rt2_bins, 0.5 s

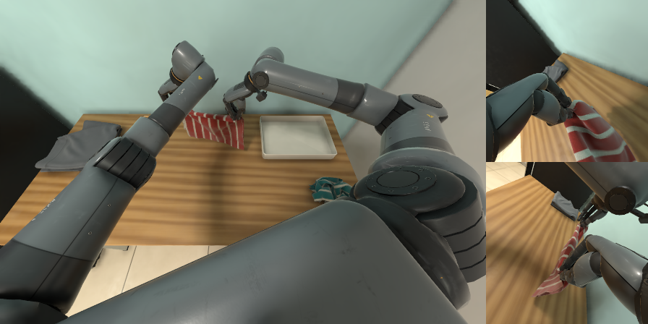R 569 -179 1052, 0 0 -100, 58 81 -1, 0, tips 16 37 124, 24 50 125, 6 49 126, -13 48 121. L 713 9 1052, -1 0 -100, -59 -81 0, 0, tips 13 -38 123, 24 -51 125, 6 -54 126, -13 -47 121. Base. Head -22 58. Camera 114 -26 1486, 49 -20 -85, -38 -93 0

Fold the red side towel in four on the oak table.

0 134 119 146 128 128 128 255 128 128 128 128 128 128 128 128 128 128 128 128 134 119 146 128 128 128 255 128 128 128 128 128 128 128 128 128 128 128 128 128 128 128 128 128
